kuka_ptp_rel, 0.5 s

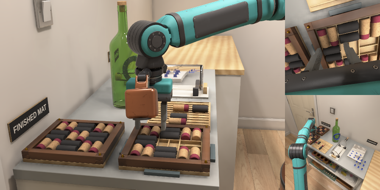R joints -49 29 71 0 80 -53, 640 664 58, 0 0 -100, -98 -21 0, 57. Camera 338 1398 405, 38 -87 -32, -92 -39 -3

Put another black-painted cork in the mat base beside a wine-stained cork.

PTP_REL {A1 4.95, A2 -10.24, A3 15.35, A4 0.04, A5 -5.12, A6 -4.50}
